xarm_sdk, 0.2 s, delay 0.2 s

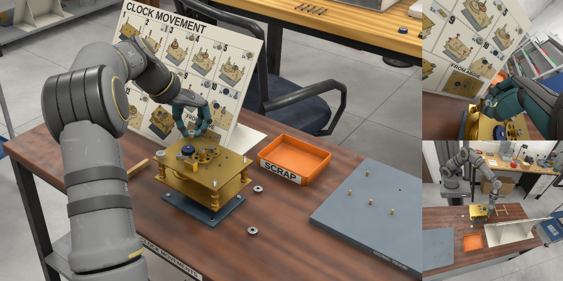R 505 289 119, -1 -1 -100, 86 -51 0, 11, tips 13 27 104, 20 50 105, 5 50 105. Base. Camera -143 -296 702, 63 52 -57, 63 -78 -1
arm.set_servo_cartesian([504.6, 288.5, 119.1, -179.9, 0.5, 59.2])
arm.set_gripper_position(114)
arm.move_thumb(12.7, 26.7, 104.3)
arm.move_index(20.1, 50.4, 105.0)
arm.move_middle(4.7, 49.8, 105.1)
base.move(0.0, 0.0, 0.0)

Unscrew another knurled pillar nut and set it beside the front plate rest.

arm.set_servo_cartesian([502.7, 288.5, 117.4, -179.5, 0.4, 113.9])
arm.set_gripper_position(0)
arm.move_thumb(13.7, 39.2, 100.3)
arm.move_index(19.1, 45.2, 103.3)
arm.move_middle(4.7, 43.8, 103.1)
base.move(0.0, -0.1, 0.0)
